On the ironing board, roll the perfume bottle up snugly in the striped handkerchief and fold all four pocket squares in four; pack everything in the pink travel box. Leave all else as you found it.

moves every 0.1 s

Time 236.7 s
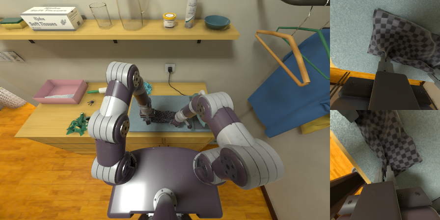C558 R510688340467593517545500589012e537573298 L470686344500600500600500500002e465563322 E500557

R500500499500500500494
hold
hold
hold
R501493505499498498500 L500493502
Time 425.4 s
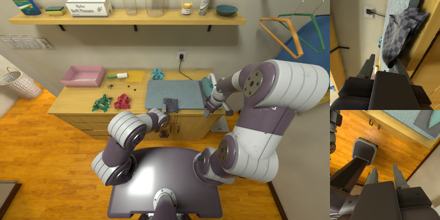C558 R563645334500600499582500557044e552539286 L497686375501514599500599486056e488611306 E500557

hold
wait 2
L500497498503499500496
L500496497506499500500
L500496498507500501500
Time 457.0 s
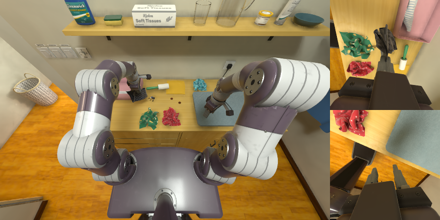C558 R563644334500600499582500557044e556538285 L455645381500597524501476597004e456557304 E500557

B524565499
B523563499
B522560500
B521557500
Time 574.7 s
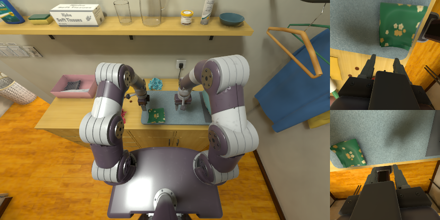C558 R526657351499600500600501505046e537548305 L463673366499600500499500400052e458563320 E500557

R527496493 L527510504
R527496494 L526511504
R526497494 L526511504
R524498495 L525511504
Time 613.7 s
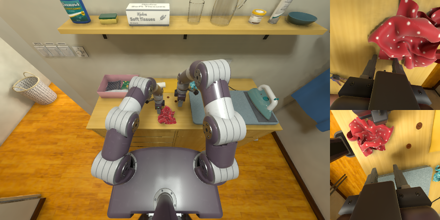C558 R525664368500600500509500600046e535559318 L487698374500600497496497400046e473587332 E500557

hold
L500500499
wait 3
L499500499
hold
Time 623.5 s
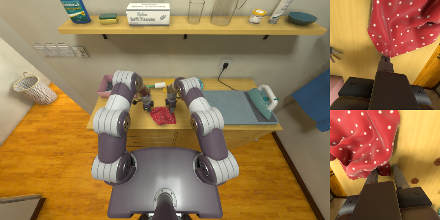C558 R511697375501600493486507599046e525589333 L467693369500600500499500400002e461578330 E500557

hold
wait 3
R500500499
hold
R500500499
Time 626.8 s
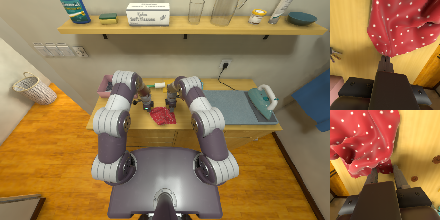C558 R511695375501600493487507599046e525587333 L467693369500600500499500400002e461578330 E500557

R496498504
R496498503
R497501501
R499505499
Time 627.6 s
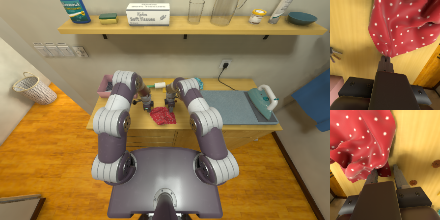C558 R509698376501600493487507599046e524591333 L467693369500600500499500400002e461578330 E500557

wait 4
R501500499
hold
R500500499
R500500499
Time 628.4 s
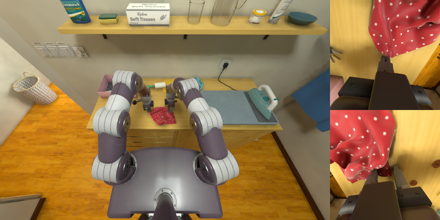C558 R509698376501600493487507599046e524591333 L467693369500600500499500400002e461578330 E500557

hold
hold
R500500499
hold
R500500499
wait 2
R501500499
R501501498
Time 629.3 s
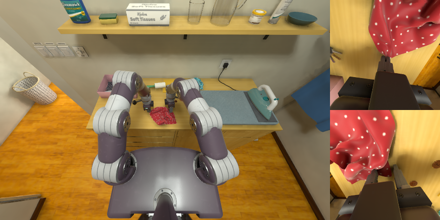C558 R509698376501600493487507599046e524591334 L467693369500600500499500400002e461578330 E500557

R500499499
hold
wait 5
R501499499
R501499498500500500494
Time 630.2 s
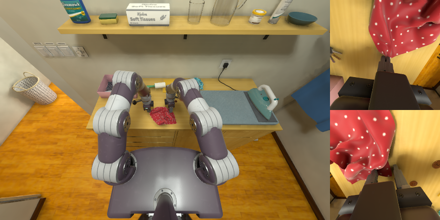C558 R509698376501600493487507599046e524591333 L467693369500600500499500400002e461578330 E500557

R501499497
R500499496500500500494
R500499496
R501499496500500500494
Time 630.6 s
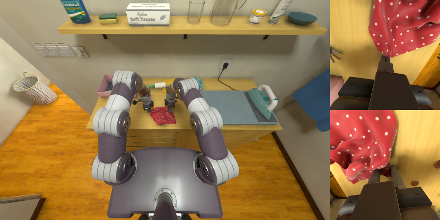C558 R509698375501600493487507599035e524591333 L467693369500600500499500400002e461578330 E500557

R501499496
R501498496500500500494
R501498495
R501499495500500500494
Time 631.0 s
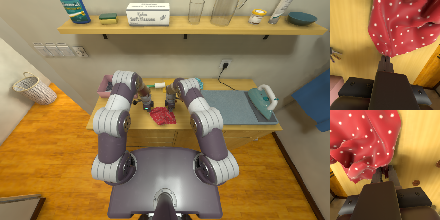C558 R510698374501600493487507599023e524590333 L467693369500600500499500400002e461578330 E500557

R500500496
R500499496500500500495
R501499496
R501499496500500500495
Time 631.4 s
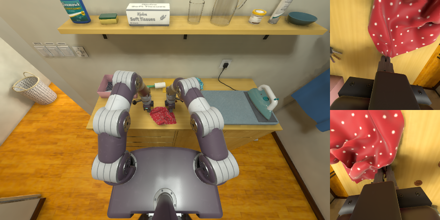C558 R510698372501600493487507599013e524589332 L467693369500600500499500400002e461578330 E500557

R501499496
R500499495500500500495
R500499495
R501499496
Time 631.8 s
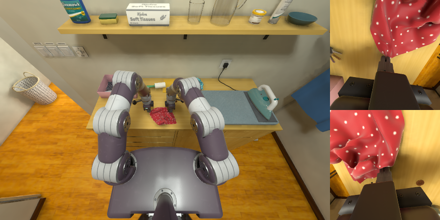C558 R510698371501600493487507599002e524588332 L467693369500600500499500400002e461578330 E500557

hold
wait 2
R500499499
R500498499501500500500 L500498499
R501492498503501500500 L500495498
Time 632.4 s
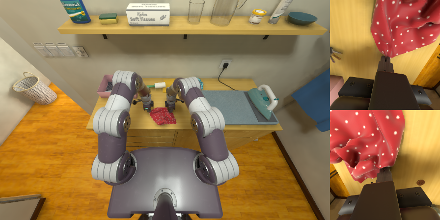C558 R510698371501600493487507599002e524587332 L467693369500600500499500400002e461578330 E500557

R501486497504501500500 L501491498
R502482497505502501500 L501487497
R502480497504502501500 L501485497
R503478496502502500500 L501483497
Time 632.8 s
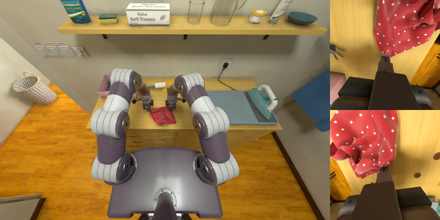C558 R511691370500600500489500599002e525579328 L467688369500600500499500400002e461574328 E500557

R504476494501502500500 L501481495
R505474492500503500500 L501477493
R506472491 L501474493
R507470490499502500500 L501472492
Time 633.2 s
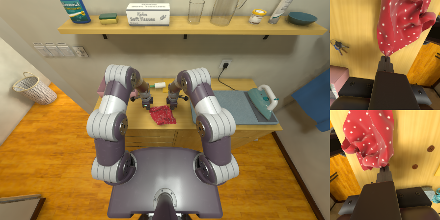C558 R513680367500600501493499600002e527570323 L467679366500600501499501400002e461566324 E500557

R507468490500502500500 L502471491499500500500
R507468491500503499500 L502470492
R508468492 L502469493
R508468494499502500500 L502470495
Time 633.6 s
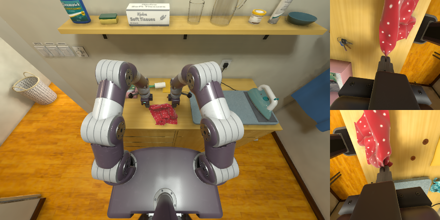C558 R515667364500600501496499600002e530559317 L468667364500600500499500400002e460557317 E500557

R507469496499502500500 L502470497
R506471498500502500500 L502471498501500500500
R506471499502501500500 L502472499502500500500
R506471499502501500500 L502472499502500500500
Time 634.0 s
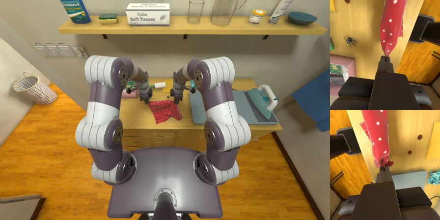C558 R518654363500600502499498600002e533552310 L468654363500600502499502400002e460551310 E500557

R506471500502501500500 L502472500502500500500
R506471500502500499500 L502472501502500500500
R505471501502500499500 L502472501502500500500
R505471501502501500500 L502471501502500500500
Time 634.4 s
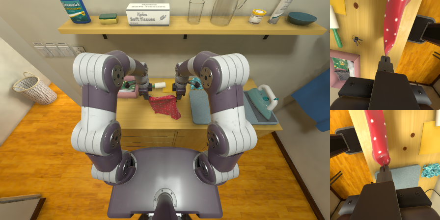C558 R520642364500600505499495600002e535546304 L469642364500600505500505400002e459545304 E500557

R505472501502501500500 L503471502502500500500
R505472502503500500500 L503471503502500500500
R505474502502500500500 L503473504502500500500
R504483501501501500500 L502483502
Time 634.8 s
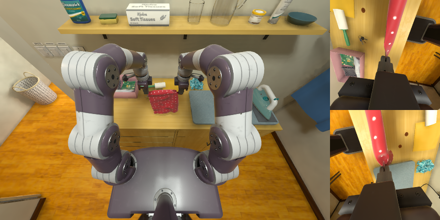C558 R522630365500600509500491600002e537542299 L470630365500600508500508400002e459542300 E500557

hold
hold
hold
hold
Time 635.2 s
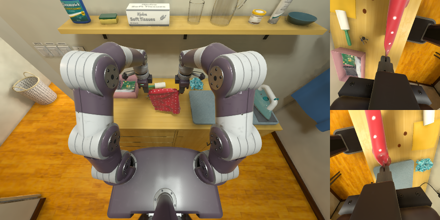C558 R523629365500600509500491600002e537542299 L471629366500600508500508400002e459542299 E500557

hold
R500499498 L500499498
R500499498 L500499498
hold
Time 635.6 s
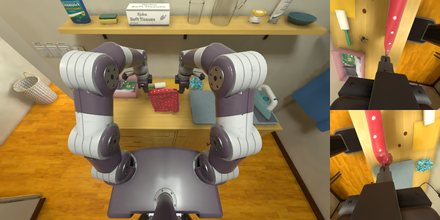C558 R523629365500600509500491600002e537542299 L471629365500600508500508400002e458542299 E500557

hold
hold
hold
hold
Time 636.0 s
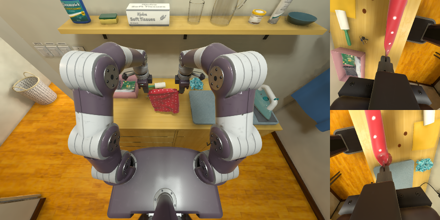C558 R523629365500600509500491600002e537542299 L471629365500600508500508400002e459542299 E500557

hold
hold
hold
hold
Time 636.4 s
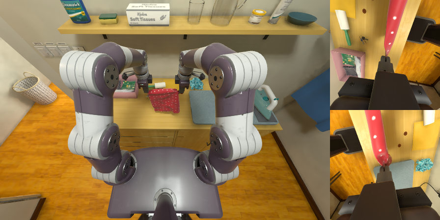C558 R523629365500600509500491600002e537542299 L471629365500600508500508400002e459542299 E500557

hold
hold
hold
hold
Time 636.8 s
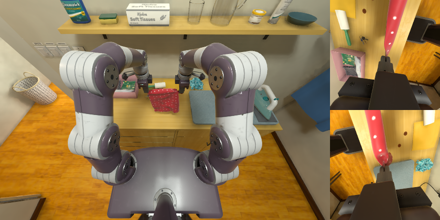C558 R523629365500600509500491600002e537542299 L471629365500600508500508400002e459542299 E500557

hold
hold
hold
hold
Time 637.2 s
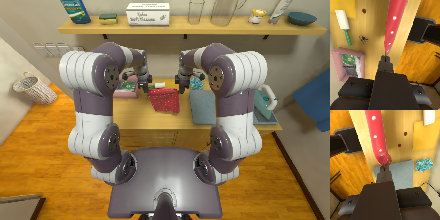C558 R523629365500600509500491600002e537542299 L471629365500600508500508400002e459542299 E500557

hold
hold
hold
hold
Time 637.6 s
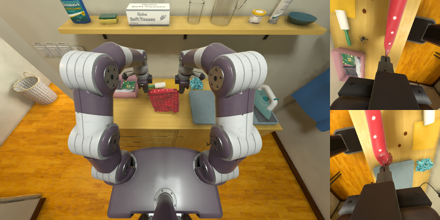C558 R523629365500600509500491600002e537542299 L471629365500600508500508400002e459542299 E500557

hold
hold
hold
hold
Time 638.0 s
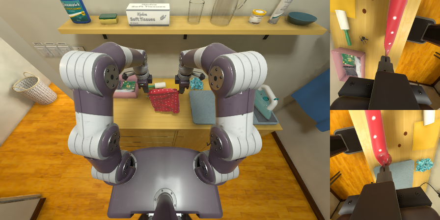C558 R523629365500600509500491600002e537542299 L471629365500600508500508400002e459542299 E500557

hold
hold
hold
hold
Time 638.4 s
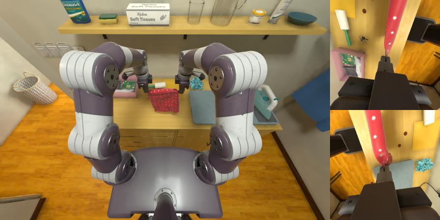C558 R523629365500600509500491600002e537542299 L471629365500600508500508400002e459542299 E500557

hold
hold
hold
R501499499 L499500499
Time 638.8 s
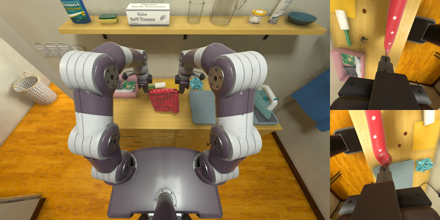C558 R523629365500600509500491600002e537542299 L471629365500600508500508400002e459542299 E500557

R502499499 L498500499
R503499499 L497499498
hold
R502499498 L498499499
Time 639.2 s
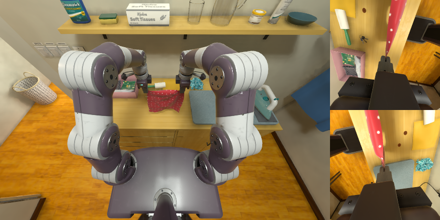C558 R524629365500600509501491600002e538542299 L470629365500600508500508400002e458541299 E500557

R502499498 L498499499
R502499499 L498499499
R502499499 L498499499
R502499499 L498499499
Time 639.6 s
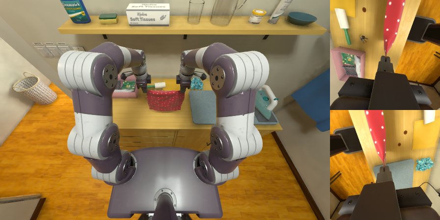C558 R525629365500600509501491600002e538542299 L469629365500600508500508400002e458541299 E500557

R502499499 L498499499
R502499499 L498499499
R502499499 L498499499
R502500499 L498499499
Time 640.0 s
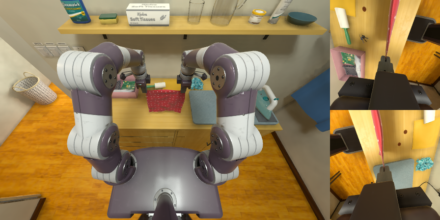C558 R525629365500600509500491600002e538542298 L468629365500600508500508400002e457541299 E500557

R502500499 L498499499
R503499499 L498499499
R500499499 L500499499
hold
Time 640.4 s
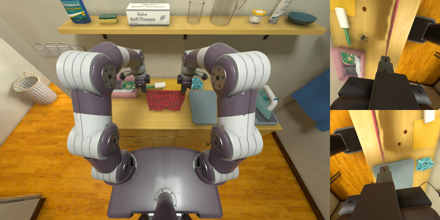C558 R526629365500600509500491600002e539542299 L468629366501600508500508400002e457541299 E500557

hold
hold
hold
hold
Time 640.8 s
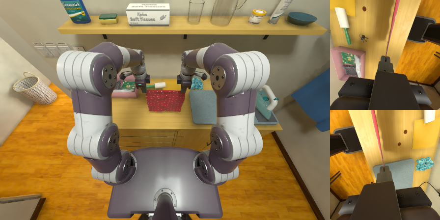C558 R526629365500600509500491600002e538542299 L468629366500600508500508400002e457541299 E500557

hold
hold
hold
hold
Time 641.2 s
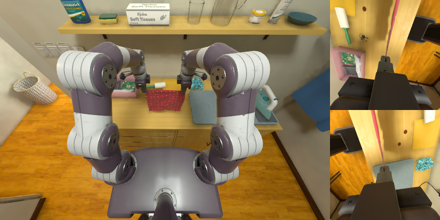C558 R526629365500600509500491600002e538542299 L468629366500600508500508400002e457541299 E500557

hold
hold
hold
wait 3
B500498500
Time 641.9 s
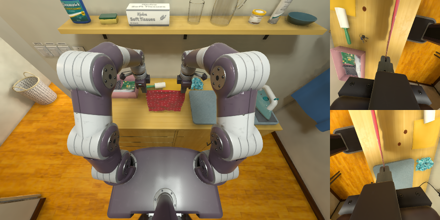C558 R526629365500600509500491600002e538542299 L468629366500600508500508400002e457541299 E500557

B500492500
B501483500
L503499498 B502473500
B503464500
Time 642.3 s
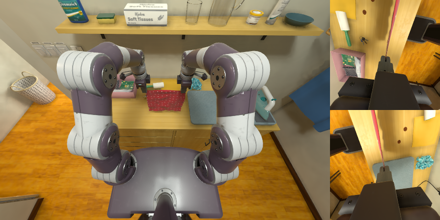C558 R526629365500600509500491600002e541542299 L469629366501600508500508400002e460541299 E500557

B503456500
B503448499
R501499498 B503441499
B504437500
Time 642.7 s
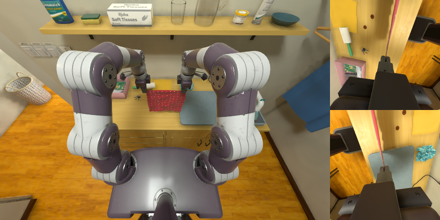C558 R526629365500600509500491600002e540542298 L468629365501600508500508400002e458541299 E500557

B504434500
B505431499
B505430499
B504431500
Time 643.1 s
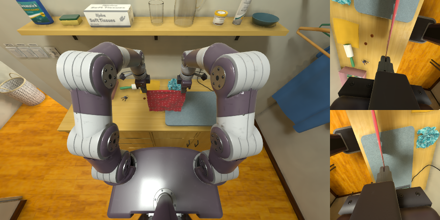C558 R526629365500600509500491600002e538542299 L468629365500600508500508400002e457541299 E500557

B504433500
B504437500
B504441499
B503447499
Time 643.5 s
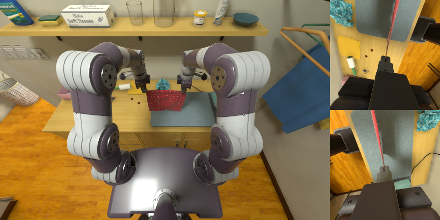C558 R525629365500600509500491600002e538542299 L467629365500600508500508400002e457541299 E500557

B503454500
L497499499501500500500 B502463500
B502471500
B501481500
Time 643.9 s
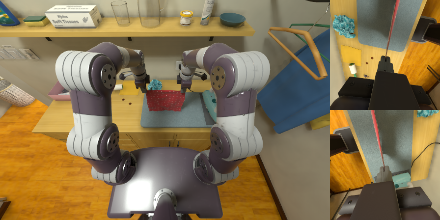C558 R525629365500600509501491600002e537542298 L467629365500600509500509400002e456541299 E500557

B501491500
hold
hold
hold
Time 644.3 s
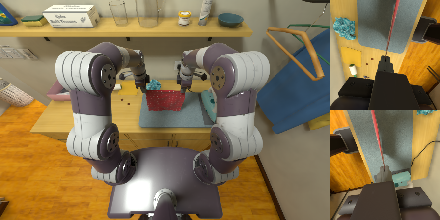C558 R525629365500600509500491600002e538542298 L467629365500600509500509400002e457541299 E500557

hold
hold
R501498515503500500500 L501498514503500500500
R499496530505500500500 L500496529505500500500
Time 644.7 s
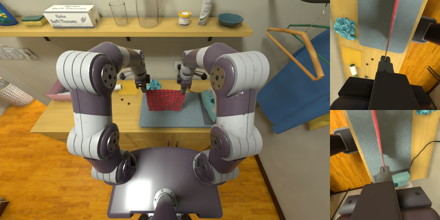C558 R525629367500599510500490599002e538542300 L468629368500599510500510401002e457542301 E500557

R499497537506500500500 L499497536506500500500
R500497536507500500500 L499498534507499500500
R500497531507500500500 L500497530508499501500
R500497527507500500500 L500496527507500501500
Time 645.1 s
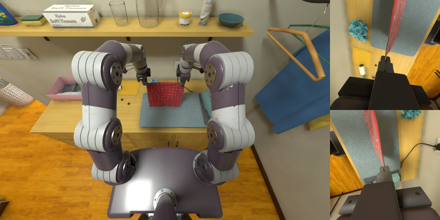C558 R525628382500598518500482598002e538547307 L468628382500598519500519402002e458546306 E500557

R500498525507500500500 L500497525506500500500
R500499525506500500500 L500499525506500500500
R500500525505500499500 L500501524505500500500
R501500523505500500500 L500501523505500500500
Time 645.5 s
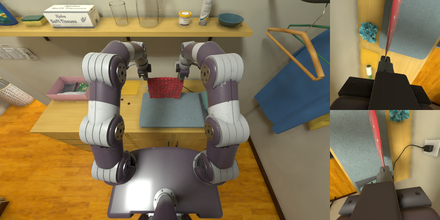C558 R525628393500597526500474597002e537551313 L468628393500597526500526403002e459550313 E500557

R500500521505500500500 L499501521505500500500
R500500519505500500500 L499501519505500500500
R500502516505500500500 L499501516505500500500
R501502514505500500500 L500502514505500500500
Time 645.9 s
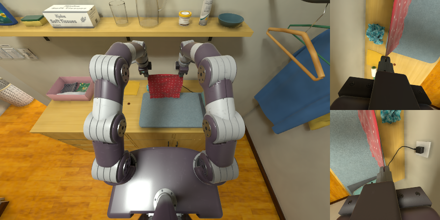C558 R525629402500595532500468595002e537555317 L468629402500595532500532405002e459554317 E500557

R501501508 L500501509
hold
hold
R500499498
